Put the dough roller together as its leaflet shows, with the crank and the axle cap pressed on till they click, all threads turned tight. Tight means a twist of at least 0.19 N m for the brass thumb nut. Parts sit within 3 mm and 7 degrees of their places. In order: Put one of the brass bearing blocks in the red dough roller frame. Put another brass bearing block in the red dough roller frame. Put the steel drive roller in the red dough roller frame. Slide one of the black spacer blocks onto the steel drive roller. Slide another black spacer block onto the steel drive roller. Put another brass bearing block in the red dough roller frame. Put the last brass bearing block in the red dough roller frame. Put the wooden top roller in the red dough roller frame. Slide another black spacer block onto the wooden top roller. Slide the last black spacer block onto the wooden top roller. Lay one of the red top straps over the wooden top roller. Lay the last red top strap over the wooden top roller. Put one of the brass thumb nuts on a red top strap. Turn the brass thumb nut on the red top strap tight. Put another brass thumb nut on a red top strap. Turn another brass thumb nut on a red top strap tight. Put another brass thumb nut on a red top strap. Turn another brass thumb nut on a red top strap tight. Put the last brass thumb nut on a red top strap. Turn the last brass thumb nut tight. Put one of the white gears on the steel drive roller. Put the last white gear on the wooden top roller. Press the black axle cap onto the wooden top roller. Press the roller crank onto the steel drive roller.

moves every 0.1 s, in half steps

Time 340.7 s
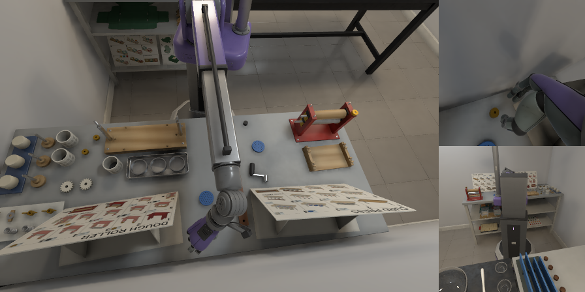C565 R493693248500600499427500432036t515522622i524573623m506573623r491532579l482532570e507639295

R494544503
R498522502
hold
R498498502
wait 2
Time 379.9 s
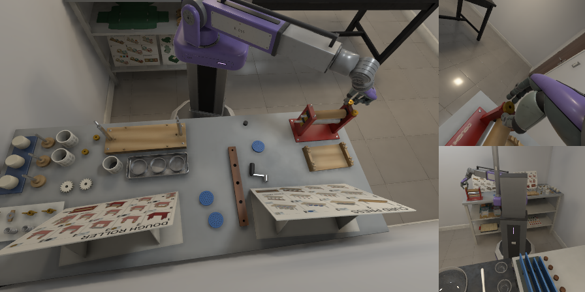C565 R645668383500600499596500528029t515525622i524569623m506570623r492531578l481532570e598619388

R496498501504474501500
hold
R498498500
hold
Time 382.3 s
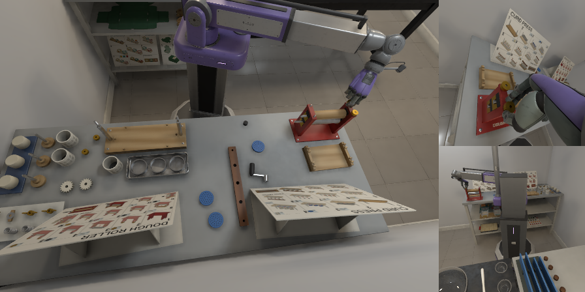C565 R645668382501600500442500419017t515530622i523561622m506563622r492529565l483531557e631619416

R494496497500578502500t503525490i499493498
R494496497500544502500r500500498
hold
hold
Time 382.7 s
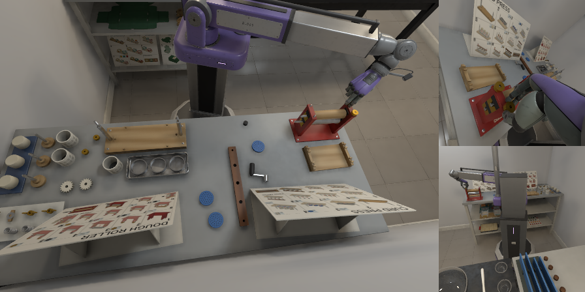C565 R645668382500600500423500437017t515530622i523561622m506563622r492529564l483531557e639619411

R496496497500502500500t504523491m499490496
hold
hold
R496496497500494500500t501512496i499497499m500495498r500500499
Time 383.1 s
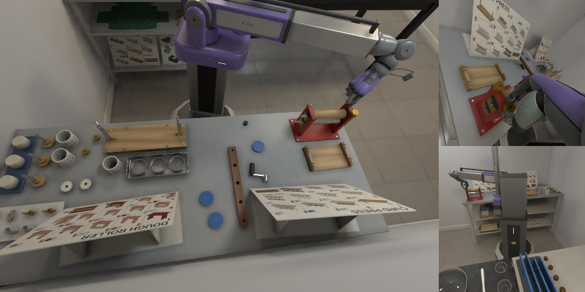C565 R645668382500600500422500437017t516530622i523561622m506562622r492529564l483531557e640619410

R494498497500484500500t499500500i501500500m501500500r500500501l500500501
R496498497500466500500t499500500i500501500m500501500r499500500l499500500
R498498498498448500500t499500500r500500499l501500500
R498498500498424500500t499501499i500502500m500502500r500500499l501500500
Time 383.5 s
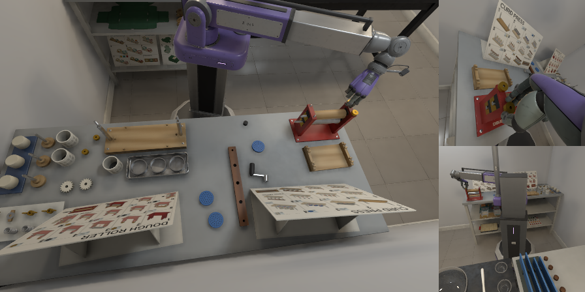C565 R645668382500600500444500417021t516527622i523562622m506563622r492529564l483531557e635619414

R498498500500404500500t499500499m500502500
R498498500500394498500t498498499i500503500m500504500
R498498500500390498500
R498498502498390498500t499498500i500501500
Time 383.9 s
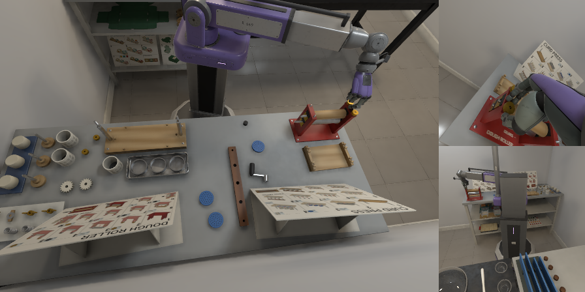C565 R645668382499600501515501401026t515525622i524565622m506567622r492529564l483531556e616619417

R498496502498392498500
R498496502500390498500i500501500m500501500r500500503l500500504
R498496502501392496500t500501500i500503500r500499505l500500508
R498496502501392496500i500504501m500501501r499502509l500500506
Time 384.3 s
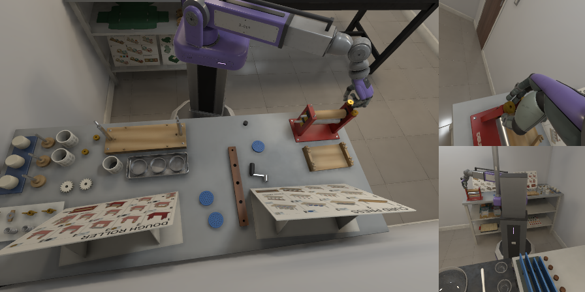C565 R645668383498600500581501441028t515525622i524567622m506568622r492528569l482530562e600619409

R498496500503394496500m500501501l500501508
R498496500502394498500r500501504
R498496500502394498500i500501500r500501503l500501505
R498496502503410496500r500501503
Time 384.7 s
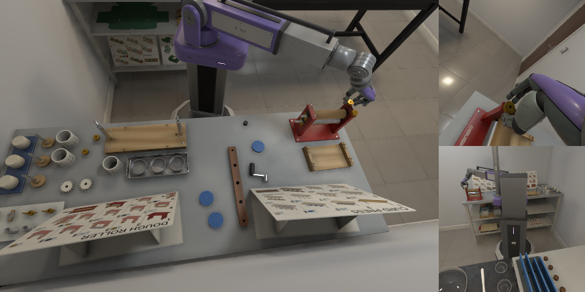C565 R645668383499600499599501511029t515525622i524569623m506569623r492531576l482531568e597619392

R498496500503432496500l500501502
R496498499502462498500l500501502
R496498499502486500500
hold
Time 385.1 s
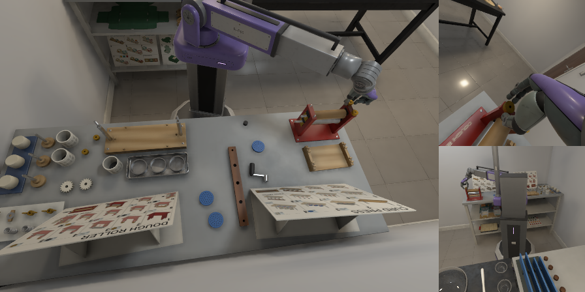C565 R645668383500600500594500534029t515525622i524570623m506569623r492531578l482532570e599619384

hold
hold
R498498502500488500500t500503500i500497500m500496500
R498498502500476500500t500504500i500496500m500494500
R498500500500472500500t500504500i500495500
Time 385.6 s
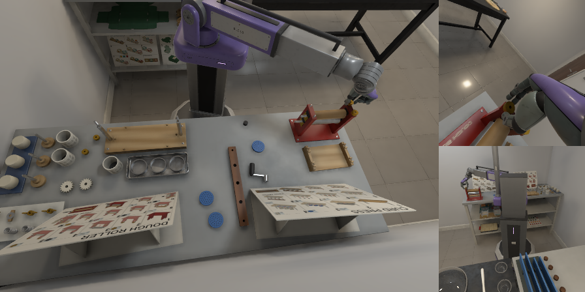C565 R645668383500600500592500539026t515527622i524568623m506567623r492531578l482532570e600619382

R498500500500476500500t500499500m500499499
R498498500500502500500t501507498i499497499m500496498r500500499
R500498500500534500500t502516495i499494498m500492497r500499496l501499497
R498498500500570500500t501514496i499496499m500493498l502499496
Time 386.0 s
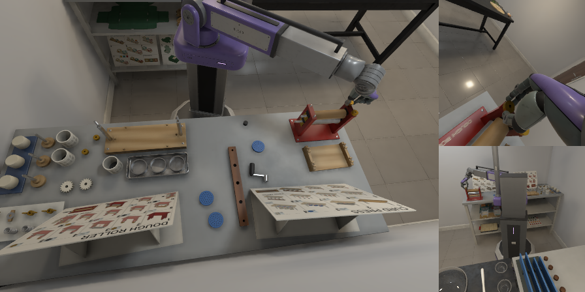C565 R645668383500600500592501540018t515529621i523563622m506562622r492531577l482532569e600619383

R500498500500594500500t502516495i499494499m500494498r500499496
R500498500500612500500t502519493i499492498m500492497r500499496l502500496
R500498500498620500500t503521491i499490497m500490495r500499496l501499496
R500498500496624497500t504524490i498489497m499489495r500499496l501499496
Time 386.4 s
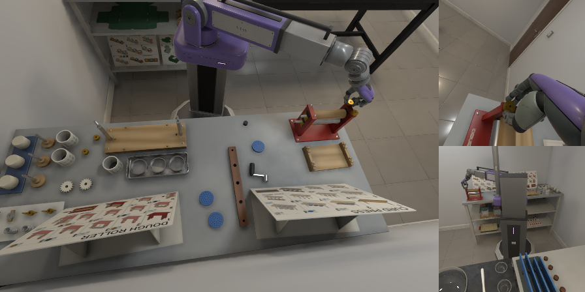C565 R645668383498600501595502468017t514530621i524563622m506562622r492530572l484531563e596619400

R500496498496624497500t504527488i498488496m499487494r500499496l501499496
R500496498496624499500t504528487i498487496r500499496
R501496496498624500500r500499496
R499496496496626499500i498488496r500499496l500501499
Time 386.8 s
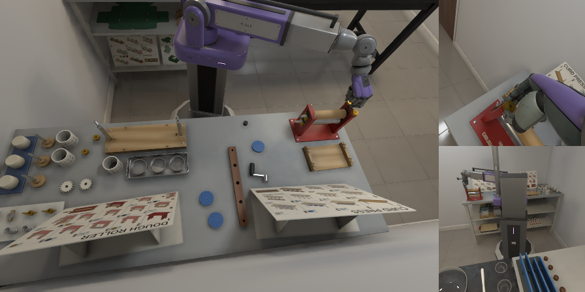C565 R645668382500600501535501406016t514531621i524562622m506561622r492528568l484530559e608619415

R499496496496626501500t505526488i498489497m500489495r500500496l500501499
R497496495498624502500t505524489i498490497l500501499
R497496495500620502500t504522491i498492498m499491496r500500497l500501499
R497496495500604502500t504519493i498493498m499492497
